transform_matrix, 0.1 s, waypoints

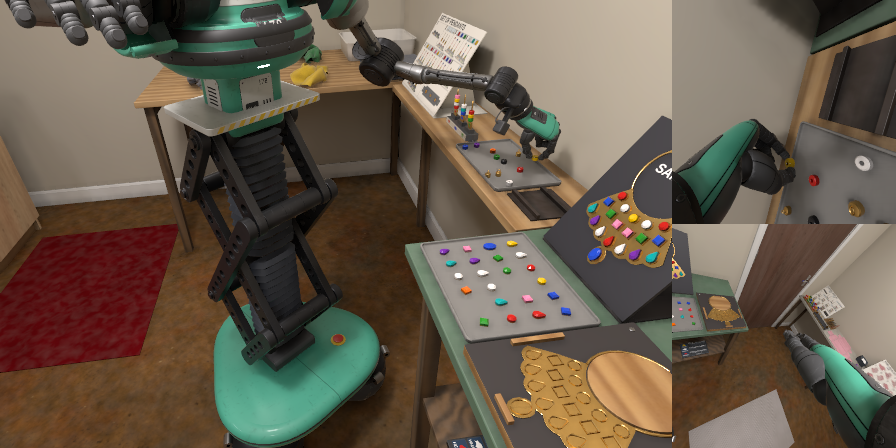R 342 -377 1263, 0 0 -100, 100 0 0, 30, tips 55 104 74, 27 143 97, 5 153 102, -18 145 97, -40 123 85. L 410 536 857, -17 39 -90, -92 -38 1, 4, tips 15 -33 125, 16 -61 126, 7 -44 70, -10 -41 62, -21 -40 56. Base. Camera 799 -507 1334, -62 57 -55, 70 72 -4
right matrix: -0.001 1.000 -0.002 0.342 1.000 0.001 0.004 -0.377 0.004 -0.002 -1.000 1.263; gripper: 0.030; thumb: 0.055 0.104 0.074; index: 0.027 0.143 0.097; middle: 0.005 0.153 0.102; ring: -0.018 0.145 0.097; little: -0.040 0.123 0.085
left matrix: 0.344 -0.923 -0.171 0.410 -0.836 -0.384 0.393 0.536 -0.428 0.008 -0.904 0.857; gripper: 0.004; thumb: 0.015 -0.033 0.125; index: 0.016 -0.061 0.126; middle: 0.007 -0.044 0.070; ring: -0.010 -0.041 0.062; little: -0.021 -0.040 0.056
base: 0.000 0.000 0.000

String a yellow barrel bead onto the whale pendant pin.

right matrix: 0.000 1.000 0.000 0.341 1.000 0.000 0.000 -0.377 0.000 0.000 -1.000 1.263; gripper: 0.029; middle: 0.005 0.154 0.101; ring: -0.018 0.144 0.098; little: -0.040 0.124 0.084
left matrix: 0.229 -0.967 -0.115 0.358 -0.876 -0.256 0.409 0.562 -0.425 0.007 -0.905 0.877; gripper: 0.000; thumb: 0.015 -0.038 0.124; index: 0.016 -0.055 0.125; middle: 0.006 -0.044 0.070; ring: -0.010 -0.041 0.061
